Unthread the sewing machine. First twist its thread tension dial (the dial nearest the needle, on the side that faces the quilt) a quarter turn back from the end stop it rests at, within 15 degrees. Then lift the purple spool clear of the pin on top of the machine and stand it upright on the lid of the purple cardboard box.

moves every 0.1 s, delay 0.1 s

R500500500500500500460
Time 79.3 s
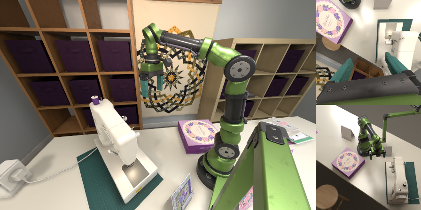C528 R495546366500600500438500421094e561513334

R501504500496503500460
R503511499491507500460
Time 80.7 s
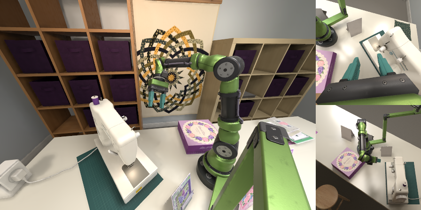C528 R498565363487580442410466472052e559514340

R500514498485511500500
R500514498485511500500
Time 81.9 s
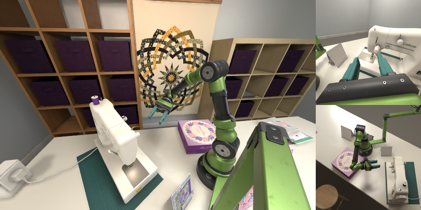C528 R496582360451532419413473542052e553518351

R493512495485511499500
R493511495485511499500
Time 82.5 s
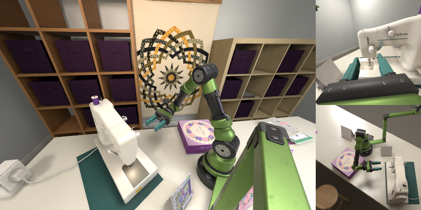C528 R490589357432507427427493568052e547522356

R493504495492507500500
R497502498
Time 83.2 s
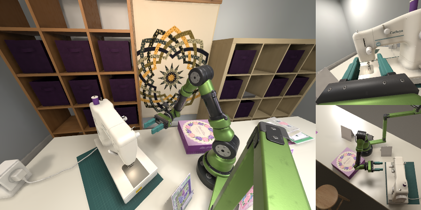C528 R488591355426500432432500574052e544523358

R486499489489500489500
R486499489488500489500
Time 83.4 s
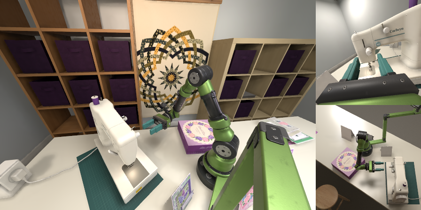C528 R486591354426500432433506574052e542524356

R486500489488500489500
R486500489489500489500
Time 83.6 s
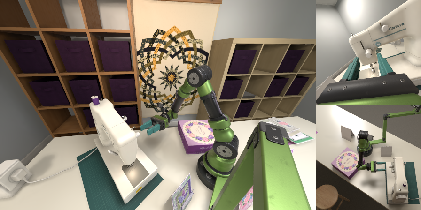C528 R482591351426500432434521572052e541523354

R487500488489501490500
R487500488489501490500
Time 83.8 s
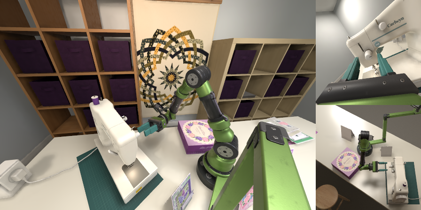C528 R479591348427500432436533569052e539524352

R489500490490500491500
R491500493493500493500
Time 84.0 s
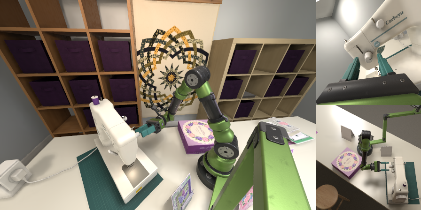C528 R476591346426500433439543567052e538524350

R495500496496500496500
R498500498
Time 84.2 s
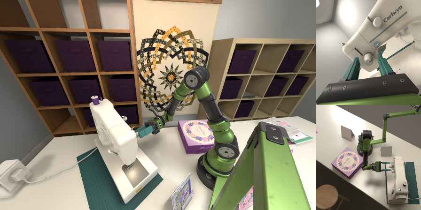C528 R474591344426500432441549564052e537524349

hold
hold
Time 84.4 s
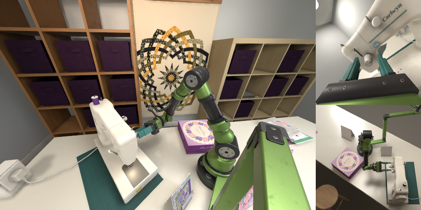C528 R474591344426500432442552563052e536524349

R500500500500500500460
R500500500500500500460
R500500500500500500460
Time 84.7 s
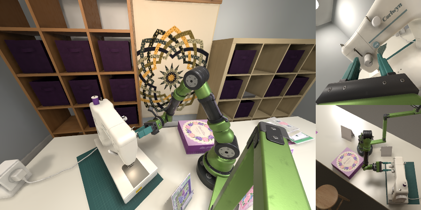C528 R473591343426500432442552563052e536524349

R500500500500500500460
R500500500500500500471
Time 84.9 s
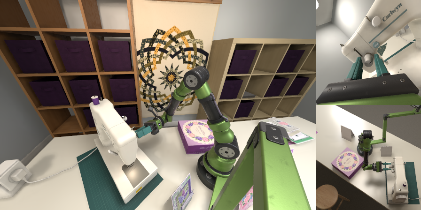C528 R473591343426500432442552563030e536524349

hold
R501500500502500502500
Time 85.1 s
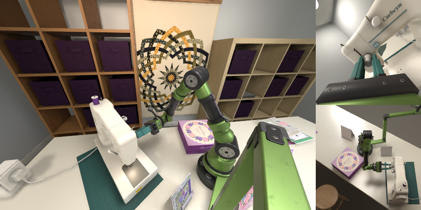C528 R473591344426500433442552563025e536524349

R501500500511500511500
R501500500522500521500e501499500
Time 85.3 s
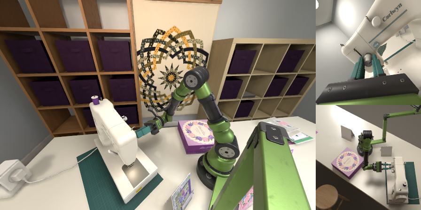C528 R473591344426500433442551564025e536524349

R501500500532500529500
R500500500538500535500
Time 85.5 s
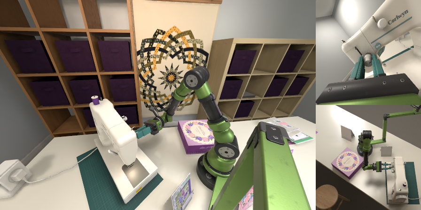C528 R473591343426500433436532570025e537524349

R500500500541500537500
R500500500541500537500
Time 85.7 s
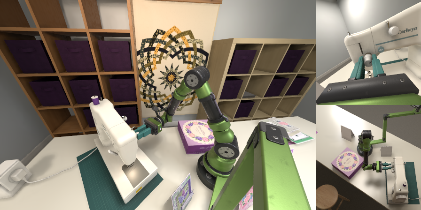C528 R474591343426500433433496574025e538523350

R500500501539500536500
R500500501535500533500
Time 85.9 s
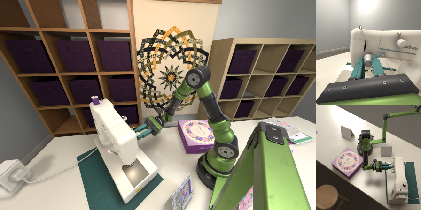C528 R474591343426500433439457567025e539523351

R500500501528500527500
R500499501521500519500
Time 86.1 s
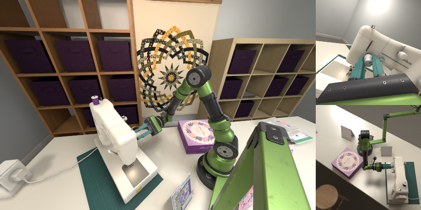C528 R474591343426500433453428551025e540523352

R500499501512500511500
hold
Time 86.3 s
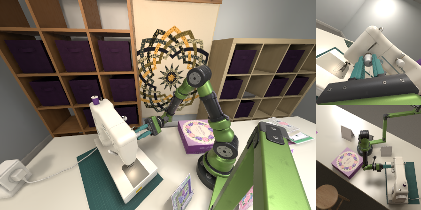C528 R474591343426500433465415539025e541523353

hold
R499499501500500500527
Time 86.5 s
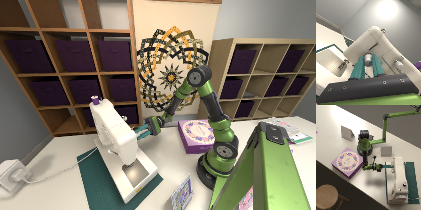C528 R474591343426500432467412535025e541523353

hold
hold
hold
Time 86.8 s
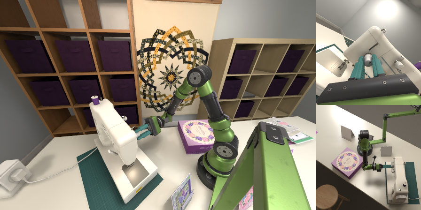C528 R474591343426500432467412535025e541523353

R500500500500500500500
hold
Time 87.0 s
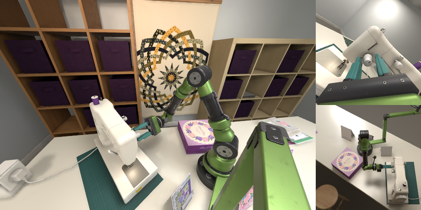C528 R473591344426500433468412535040e541523353

R502500501
R508496509497502498500
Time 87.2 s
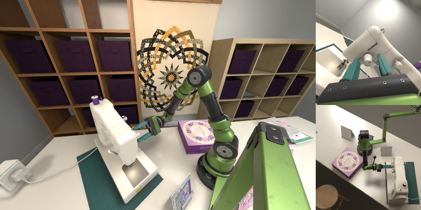C528 R473591344426500433468412535052e541523353

R515490517495505495500
R514480522492508492500
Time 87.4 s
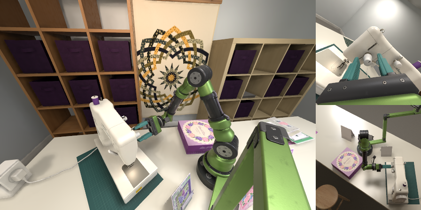C528 R475590345425500433467413537052e542523353

R509470522489510490500
R502464519488511489500
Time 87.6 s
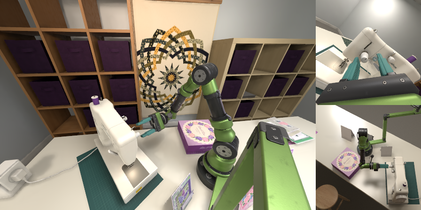C528 R478586350422501438465417544052e546520351

R494462516489512489500
R487462514489512489500
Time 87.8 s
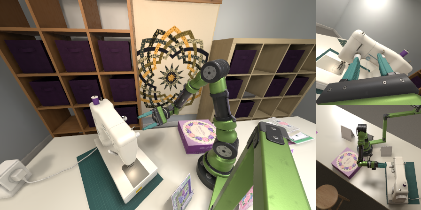C528 R479581353418502443463423551052e553516345

R482463513488511489500
R477466511488511489500
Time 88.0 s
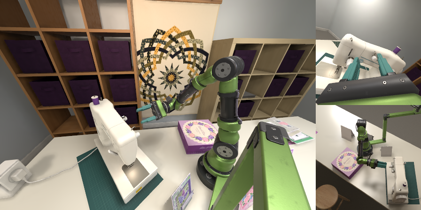C528 R476570357412505452462432563052e560514339

R474469511488512489500
R470472510488512489500
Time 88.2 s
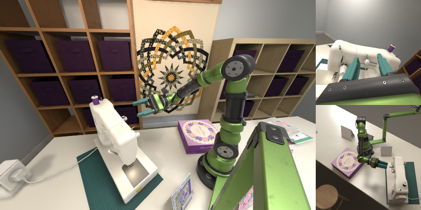C528 R472563360409508458462441571052e565513335

R467476510488512489500
R464480510488512489500
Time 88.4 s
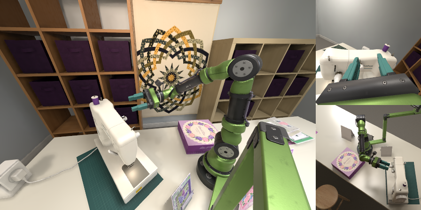C528 R465556362407513466464451579052e567512333

R461485510488512489500
R459491508488511489500
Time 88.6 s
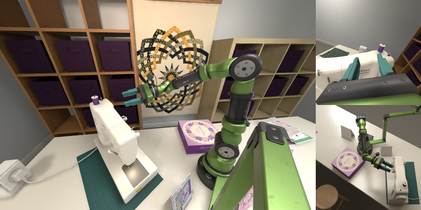C528 R458552364405517472468461586052e567512333

R458496508488511489500
R458502507489512488500
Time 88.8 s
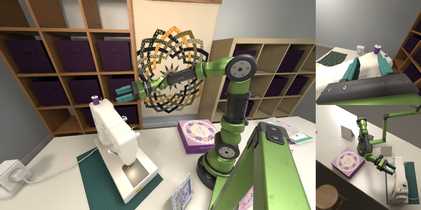C528 R449549366405523479472471592052e563513334

R458506507489512488500
R459511505489511489500
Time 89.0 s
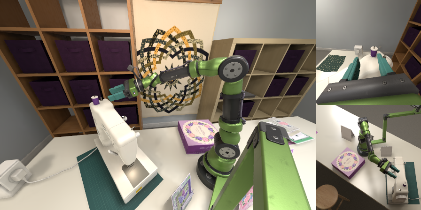C528 R440549368406529485478481596052e558514336

R462514504489511490500
R467516502492508492500
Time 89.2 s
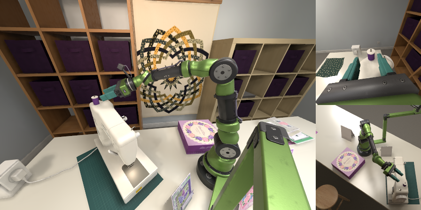C528 R433550369407534488484489598052e551515337

R472516501496504495500
R478514500498502498500
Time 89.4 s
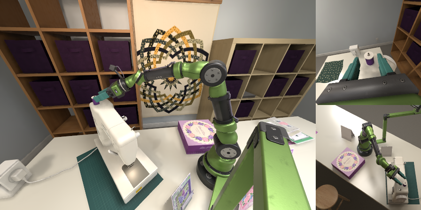C528 R424553370409541493491498600052e544518338

R484511499
R492507499
